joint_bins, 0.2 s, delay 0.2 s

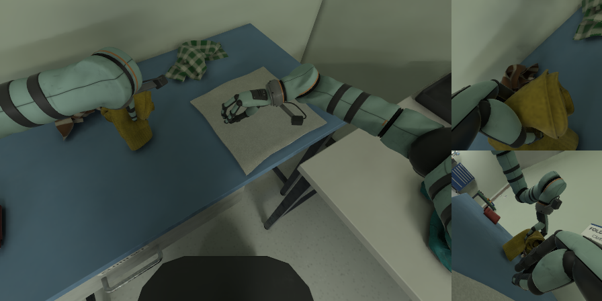R joints 67 42 -60 76 -52 65 75, 518 -10 866, -11 60 -79, -13 78 61, 3, tips 13 31 104, 18 46 106, 3 48 105. L joints 68 60 -54 120 99 -140 160, 510 236 897, 1 0 -100, -73 -68 -1, 11, tips 12 -25 105, 18 -49 106, 3 -48 105. Torso joints 189. Base. Head 0 48. Camera 170 0 1291, 51 0 -86, 0 -100 0

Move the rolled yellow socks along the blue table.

128 128 128 128 128 128 128 12 128 128 128 128 128 128 128 128 128 128 128 128 128 128 128 128 0 128 128 128 128 128 128 128 128 128 128 128 128 128 128 128
